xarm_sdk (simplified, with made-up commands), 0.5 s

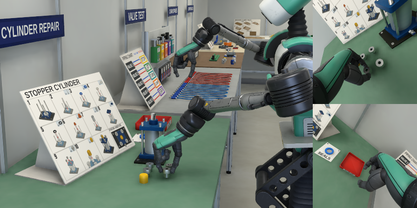R 447 -288 230, 0 0 -100, 100 -1 0, 23, tips 15 20 124, 15 73 125, 6 44 75, -10 40 66, -22 39 60. L 414 274 31, 0 0 -100, -100 0 0, 10, tips 15 -29 124, 16 -63 126, 7 -45 63, -11 -43 56, -22 -41 51. Base. Camera 178 1563 525, 20 -96 -22, -98 -20 0
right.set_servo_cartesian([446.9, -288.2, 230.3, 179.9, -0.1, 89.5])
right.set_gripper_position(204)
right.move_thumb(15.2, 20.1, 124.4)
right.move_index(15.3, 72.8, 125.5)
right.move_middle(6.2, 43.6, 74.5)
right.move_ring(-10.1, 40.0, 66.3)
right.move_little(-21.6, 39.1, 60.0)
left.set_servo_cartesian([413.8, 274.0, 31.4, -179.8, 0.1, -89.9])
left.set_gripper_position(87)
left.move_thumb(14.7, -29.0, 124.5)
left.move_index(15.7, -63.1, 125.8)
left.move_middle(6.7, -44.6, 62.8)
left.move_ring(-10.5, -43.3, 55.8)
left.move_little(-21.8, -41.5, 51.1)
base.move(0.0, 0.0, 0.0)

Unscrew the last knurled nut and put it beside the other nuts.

right.set_servo_cartesian([446.8, -288.2, 230.4, 179.9, -0.1, 89.5])
right.set_gripper_position(200)
right.move_thumb(15.4, 20.1, 124.4)
right.move_index(15.3, 72.2, 125.2)
right.move_middle(6.9, 43.6, 74.1)
right.move_ring(-10.2, 40.1, 65.9)
right.move_little(-21.4, 39.1, 60.1)
left.set_servo_cartesian([414.1, 274.3, 27.0, -179.9, 0.1, -89.7])
left.set_gripper_position(0)
left.move_thumb(16.0, -41.9, 121.2)
left.move_index(17.3, -50.4, 121.5)
left.move_middle(6.7, -44.7, 62.8)
left.move_ring(-10.8, -43.7, 55.4)
left.move_little(-21.4, -41.4, 51.1)
